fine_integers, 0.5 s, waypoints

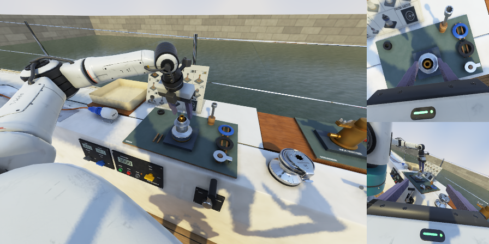R 258 -301 275, 49 87 -7, 86 -46 21, 128. L 508 289 169, 34 4 -94, 11 -99 0, 65. Base. Head 33 40. Camera 141 46 495, 64 41 -65, 54 -84 0
25808,-30079,27516,-15763,-11623,-16632,12800,50841,28916,16914,-30721,-1638,-5450,6474,0,0,0,5745,7051

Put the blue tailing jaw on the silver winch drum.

25805,-30090,27495,-15764,-11622,-16631,12800,53402,22885,21217,-30793,-1217,-5475,9774,-2,-1,0,5722,7055
